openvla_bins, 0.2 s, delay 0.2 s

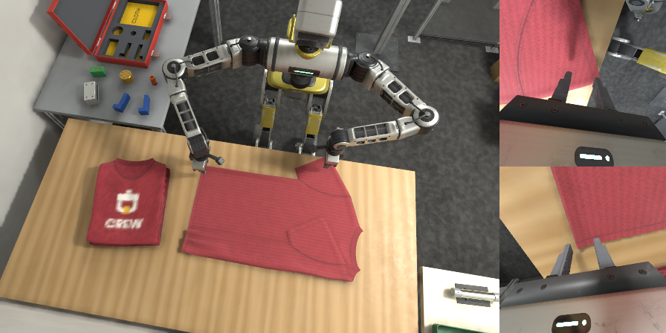R -190 -2 1374, -1 37 93, -17 91 -37, 40. L 326 -24 1386, -1 37 93, 17 -92 36, 41. Base. Camera 2104, 1 -37 -93

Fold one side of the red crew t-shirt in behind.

128 131 135 128 128 127 94 129 131 135 128 128 128 94 128 128 128
